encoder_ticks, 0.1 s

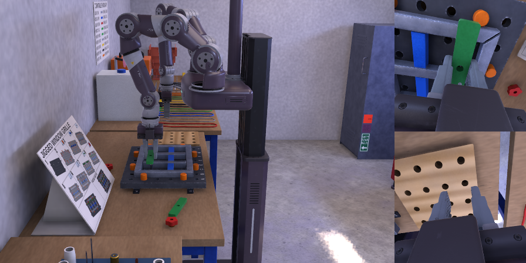R joints 54 44 25 117 0 -7 -54, 224 -411 127, 0 0 -100, 0 -100 0, 35. L joints -10 48 29 125 1 -22 98, 271 153 108, 0 1 -100, 100 -1 0, 26. Torso joints 884. Base. Camera 161 1751 692, -4 -96 -29, -100 4 2
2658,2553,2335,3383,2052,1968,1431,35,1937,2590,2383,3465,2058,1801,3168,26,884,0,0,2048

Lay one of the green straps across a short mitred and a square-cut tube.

2658,2552,2335,3384,2050,1968,1433,35,1905,2588,2387,3467,2051,1793,3215,16,884,0,0,2048
